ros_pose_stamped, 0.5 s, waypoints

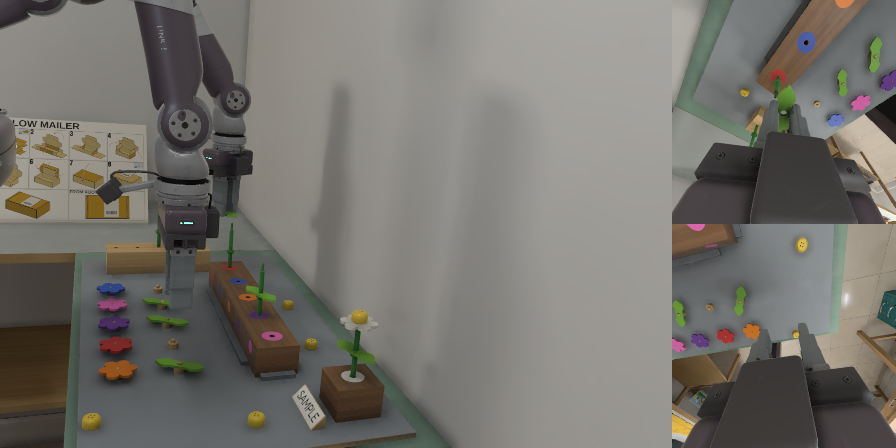R 372 -240 183, 0 0 -100, 0 -100 0, 40. L 517 208 186, -1 0 -100, -87 -50 0, 18. Base. Camera 268 -1025 491, 36 90 -25, 93 -35 10
right_pose: {position: {x: 0.3718, y: -0.2404, z: 0.1831}, orientation: {x: 1.000, y: 0.000, z: -0.002, w: 0.001}}
right_gripper: {position: 0.0404}
left_pose: {position: {x: 0.5174, y: 0.2077, z: 0.1860}, orientation: {x: 0.865, y: -0.502, z: -0.003, w: 0.001}}
left_gripper: {position: 0.0179}
base: {forward: 0.0000, left: 0.0000, turn_left: 0.000}

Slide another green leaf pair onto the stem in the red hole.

right_pose: {position: {x: 0.3717, y: -0.2404, z: 0.1831}, orientation: {x: 1.000, y: 0.000, z: -0.002, w: 0.001}}
left_pose: {position: {x: 0.5347, y: 0.2075, z: 0.1760}, orientation: {x: 0.847, y: -0.532, z: 0.000, w: 0.000}}
left_gripper: {position: 0.0000}
base: {forward: 0.0001, left: -0.0001, turn_left: 0.000}
